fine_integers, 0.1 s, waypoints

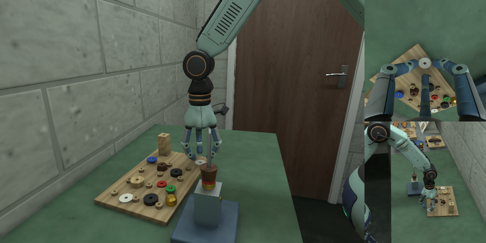R 431 133 907, -1 -1 -100, -60 80 0, 34, tips 0 -25 147, 22 13 146, -21 12 147. Base. Camera 133 633 1190, 56 -77 -30, -82 -58 -2
43108,13295,90659,9832,-29685,58,3421,0,-2520,14677,2206,1257,14645,-2142,1236,14655,0,0,0

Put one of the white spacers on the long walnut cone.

43145,13314,89014,9830,-29697,61,3449,0,-2592,14691,2170,1262,14666,-2138,1299,14679,-12,-6,0
